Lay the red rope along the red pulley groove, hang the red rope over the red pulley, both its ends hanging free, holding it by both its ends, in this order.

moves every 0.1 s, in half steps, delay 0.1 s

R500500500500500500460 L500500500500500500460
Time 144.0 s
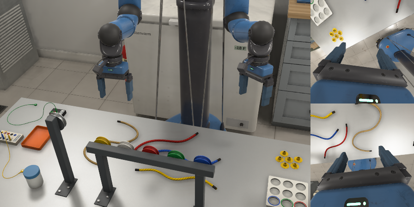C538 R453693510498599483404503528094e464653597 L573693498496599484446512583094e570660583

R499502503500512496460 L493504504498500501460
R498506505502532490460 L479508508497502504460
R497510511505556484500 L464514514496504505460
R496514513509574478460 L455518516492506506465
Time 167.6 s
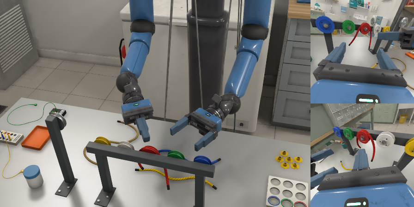C538 R481690453529529409405500469003e477661582 L510696455428504431431500572094e584660561

R475488569500500500540
R478492549500500500540
R483496533500500500540
R492496515500500500540
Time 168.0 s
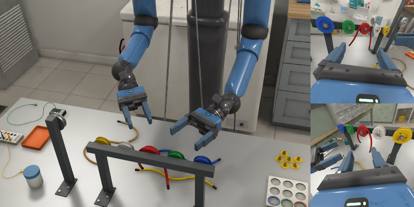C538 R476688467529529409405500470061e480661596 L510696455428504431431500572094e584660561

hold
hold
hold
hold
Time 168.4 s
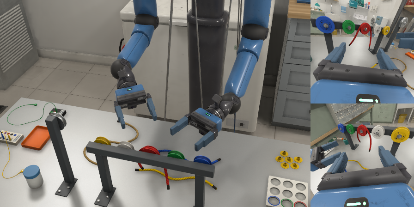C538 R476688468529529409405500470094e481660598 L510696455428504431431500572094e584660561

hold
hold
hold
hold
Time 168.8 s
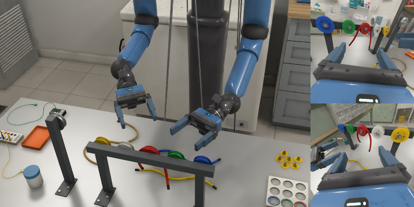C538 R476687468529529409405500470094e481660598 L510696455428504431431500572094e584660561

hold
hold
hold
hold
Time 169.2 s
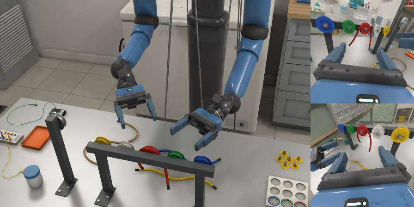C538 R476687468529529409405500470094e481660598 L510696455428504431431500572094e584660561

done
